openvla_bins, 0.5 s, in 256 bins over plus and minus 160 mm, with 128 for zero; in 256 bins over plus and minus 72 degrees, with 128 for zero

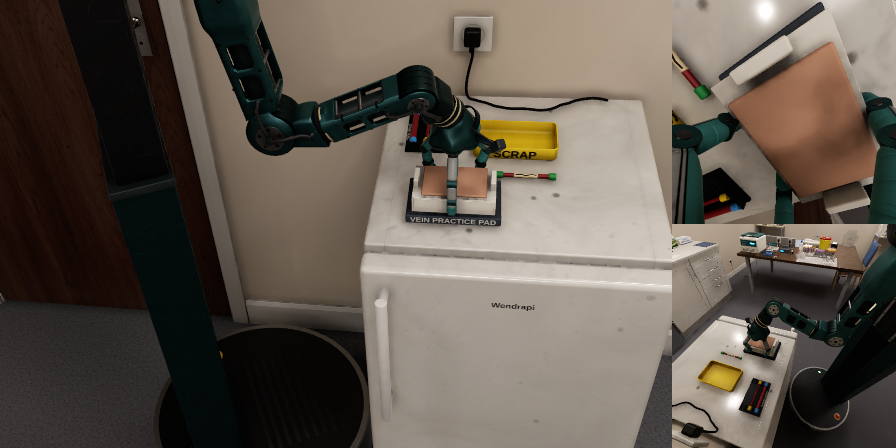R 226 -88 1511, 11 70 71, -93 32 -17, 103, tips 0 -49 154, 72 41 151, -41 24 153. Base. Camera 987, -7 -75 -66

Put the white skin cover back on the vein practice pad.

128 129 128 129 128 128 173 128 99 131 166 150 134 94 147 141 128 128 128
